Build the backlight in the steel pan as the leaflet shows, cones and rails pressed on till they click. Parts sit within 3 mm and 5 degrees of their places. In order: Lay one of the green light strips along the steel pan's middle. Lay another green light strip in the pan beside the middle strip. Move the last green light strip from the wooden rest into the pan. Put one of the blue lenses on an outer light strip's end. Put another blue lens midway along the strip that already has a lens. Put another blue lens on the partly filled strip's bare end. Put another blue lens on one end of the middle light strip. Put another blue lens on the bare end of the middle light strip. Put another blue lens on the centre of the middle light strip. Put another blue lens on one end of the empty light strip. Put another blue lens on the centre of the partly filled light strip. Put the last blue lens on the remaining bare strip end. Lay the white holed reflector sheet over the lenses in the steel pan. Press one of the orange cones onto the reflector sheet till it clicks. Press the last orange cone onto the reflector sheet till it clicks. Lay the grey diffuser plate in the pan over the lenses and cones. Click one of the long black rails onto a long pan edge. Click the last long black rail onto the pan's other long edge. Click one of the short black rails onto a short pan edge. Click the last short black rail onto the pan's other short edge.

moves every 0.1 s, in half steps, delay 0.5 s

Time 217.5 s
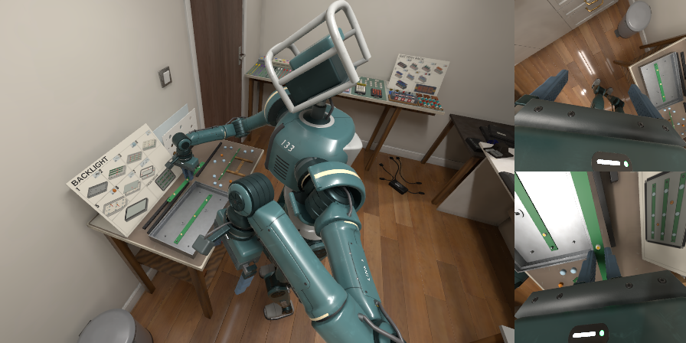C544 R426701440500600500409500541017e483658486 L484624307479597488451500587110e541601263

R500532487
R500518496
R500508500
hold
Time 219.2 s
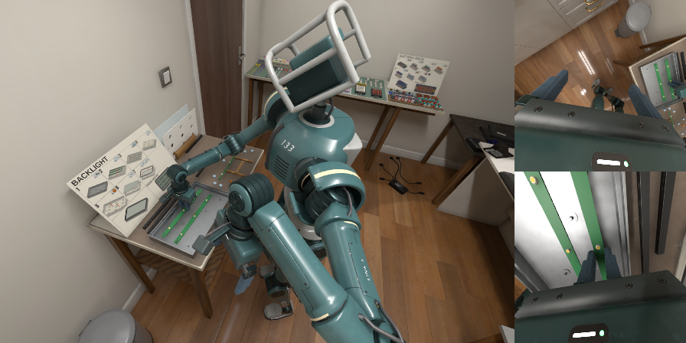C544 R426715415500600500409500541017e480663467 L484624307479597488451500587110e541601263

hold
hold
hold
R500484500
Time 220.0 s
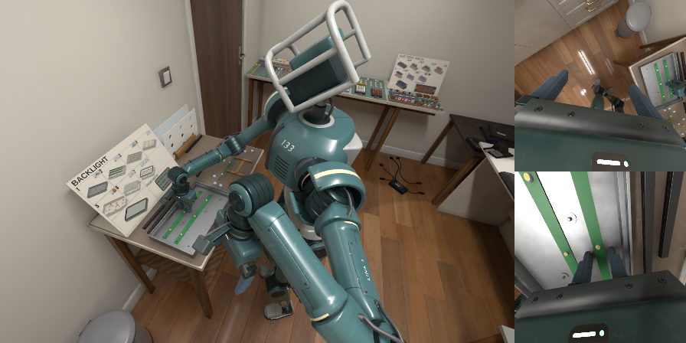C544 R426717415500600500409500541029e480664467 L484624307479597488451500587110e541601263

R543478589511542474500e501474571
R551498600512548473500e507468585
R556502604513550471500e513464591
R554500603513550471500e517456588
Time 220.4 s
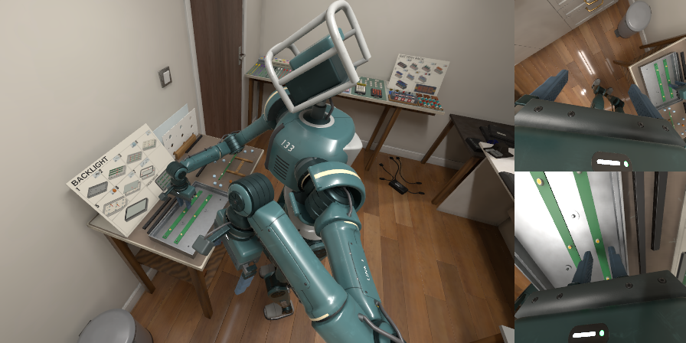C544 R427707417502600500410501544029e479662470 L484625307479597488451500587110e541601263

R554502603511550470500e521452584
R553502601511550470500e523446580
R555500602513550471500e531452573
R552498598513550471500e540466562
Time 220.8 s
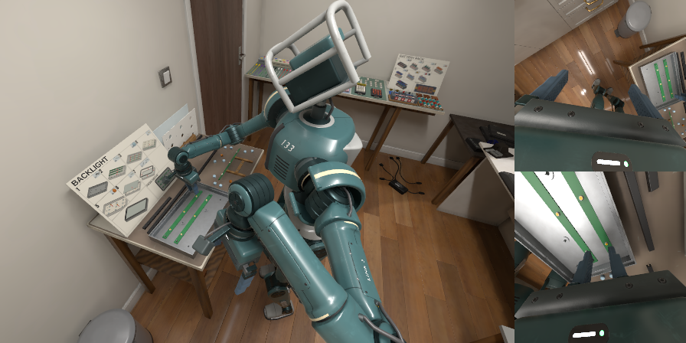C544 R438702436520598504430511570029e480655488 L484625307479597488451500587110e541601263

R553500601511550470500
R551500600511550470500
R552500598513550471500
R549500592512548473500
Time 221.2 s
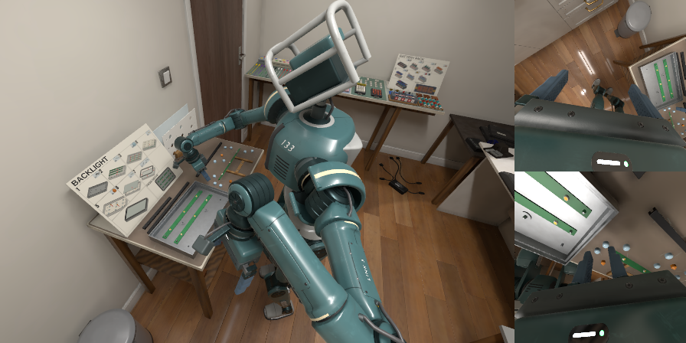C544 R450702458542591500464516592029e486644505 L484625307479597488451500587110e541601263

R544504584512544473500
R534516563509534478500
R521532538506518489500
R509534518502506496500
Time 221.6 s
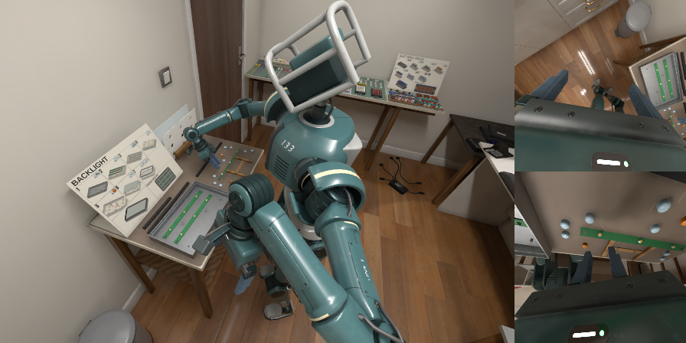C544 R462701479559580488505511599029e497639516 L484624307479597488451500587110e541601263

R502524505
R500512500
hold
R500502500
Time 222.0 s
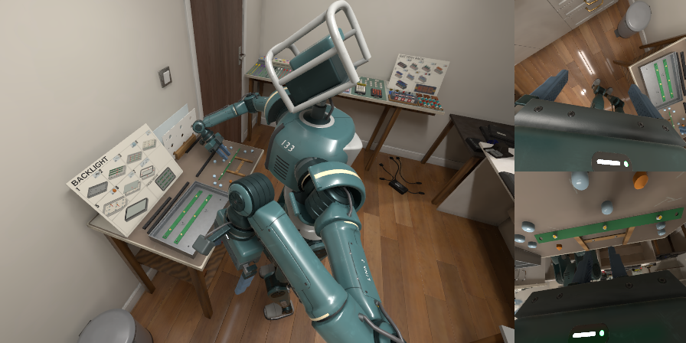C544 R471704495567570474536501593029e502637519 L484624307479597488451500587110e541601263

hold
hold
hold
R500510500
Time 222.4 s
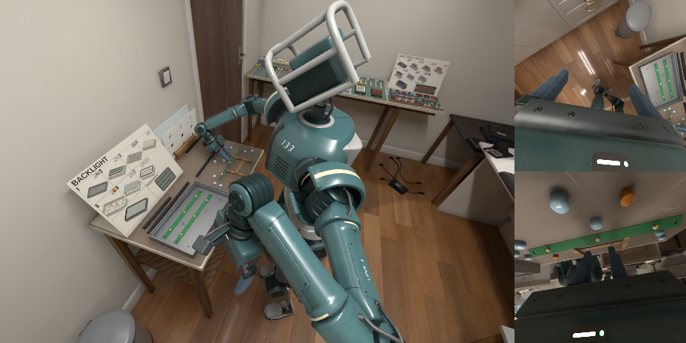C544 R471708496567570474536500593029e502638518 L484624307479597488451500587110e541601263

R501522498
R501526498
R500522500
R500518500502500501500
R500512500
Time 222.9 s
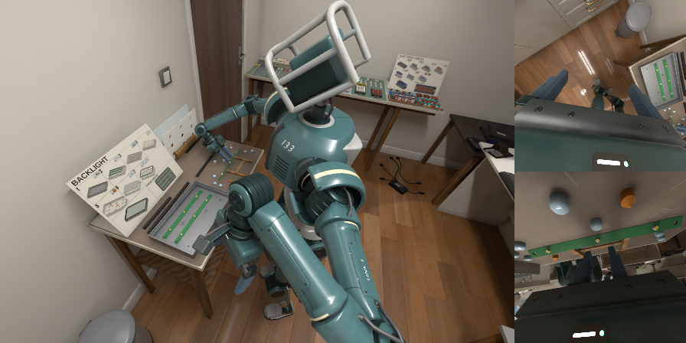C544 R471710496567570474536500593029e501639518 L484624307479597488451500587110e541601263

R500506500
hold
hold
R500500500500500500478
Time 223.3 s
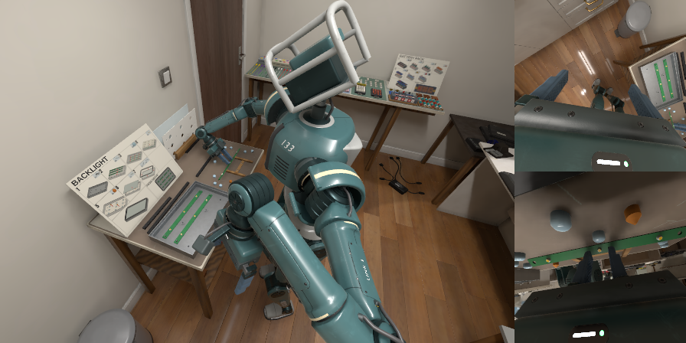C544 R471714496567570474536500593029e501641516 L484624307479597488451500587110e541601263

hold
hold
hold
hold
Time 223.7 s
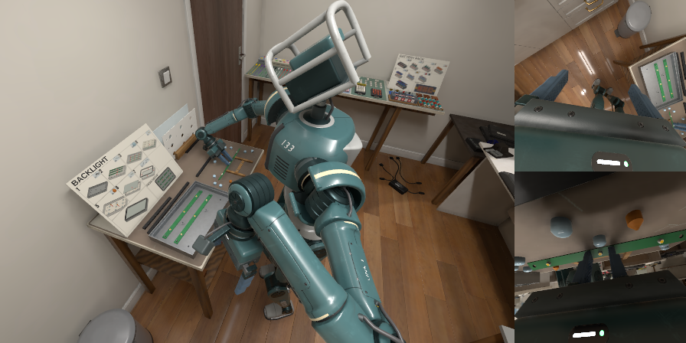C544 R471715496567570474536500593029e500642516 L484624307479597488451500587110e541601263

hold
hold
hold
R500470500
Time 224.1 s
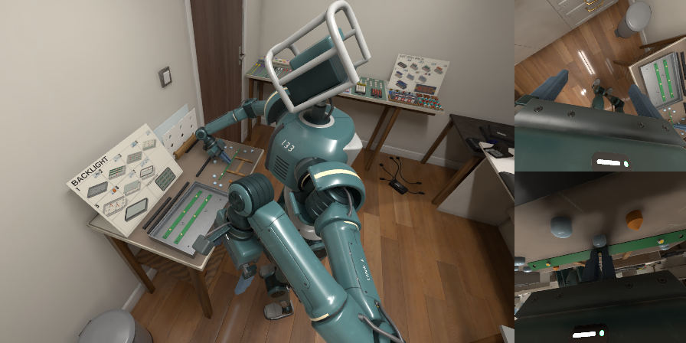C544 R471715496567570474536500593007e500642516 L484624307479597488451500587110e541601263

R499440493
R492434460504500509500
R484450419507502517500
R478472391509502525500
R477492377510502528500e482510486
R475500371510502528500e471522473
R475502369510504528500
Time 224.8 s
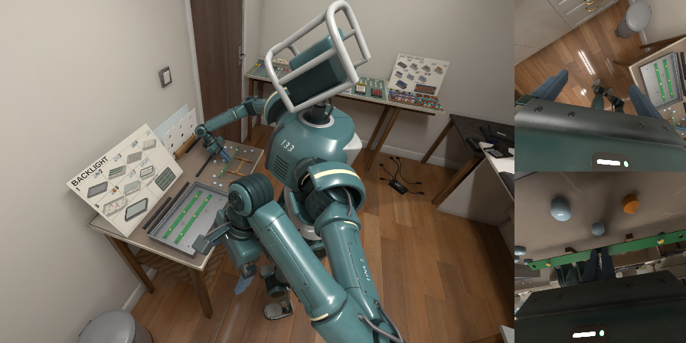C544 R471707494566571475536499593007e502637519 L484624307479597488451500587110e541601263

R476502370510504528500
R477500372508502527500
R475498371509502530500
R474500371509502530500
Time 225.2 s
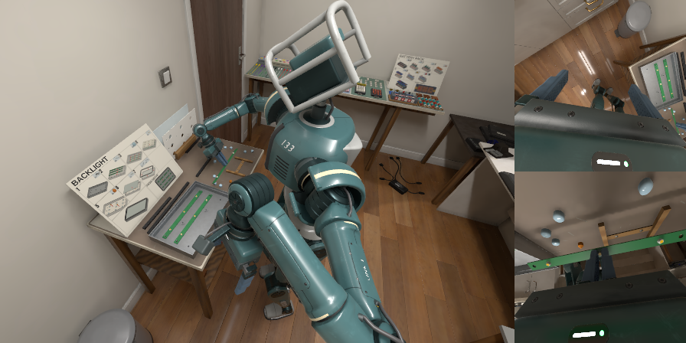C544 R466702471552583481537498593007e499639517 L484624307479597488451500587110e541601263

R474500373510502528500
R476498374510504528500
R478496380510502528500
R479500389509502525500e460510397
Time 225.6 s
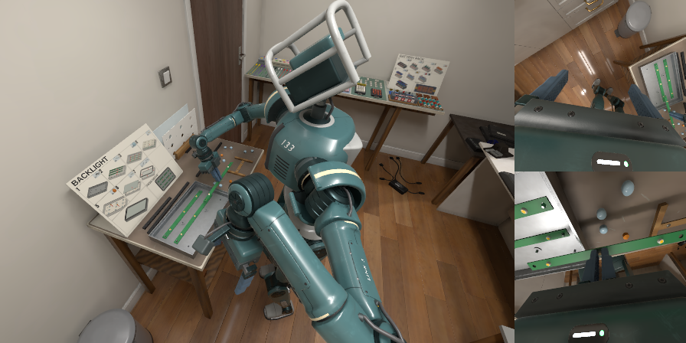C544 R460702439530595489539499592007e489648504 L484624307479597488451500587110e541601263

R485516422506502519500
R491530457502500510500
R498528483
R499516497499500502500
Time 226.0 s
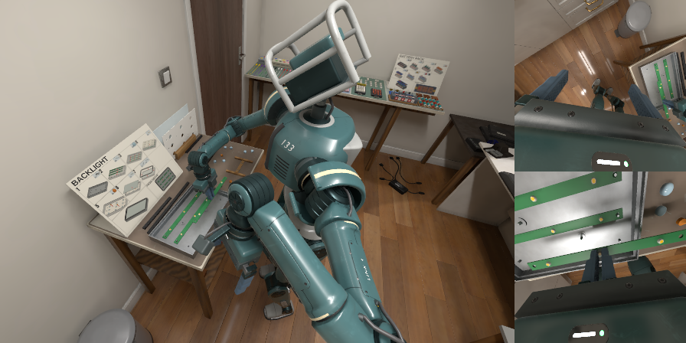C544 R454702412510599497541499591007e477655481 L484624307479597488451500587110e541601263

R500508500
R500504500
hold
hold
